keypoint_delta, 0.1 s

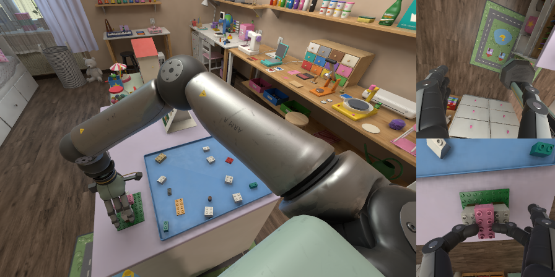R -306 589 293, -1 100 0, 39 0 -92, 20, tips 0 -20 128, 23 81 144, 0 17 130, -23 80 144. L -664 343 -60, 0 100 0, 85 0 52, 126, tips 0 76 145, 23 -74 147, 0 -74 147, -23 -74 147. Base. Head -32 43. Camera 674, 0 69 72, 100 0 0

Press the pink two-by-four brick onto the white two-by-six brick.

R504490502498500505502500496t500500500i500509495m500501500r500509495 L500500499501500501501500501 B500500500
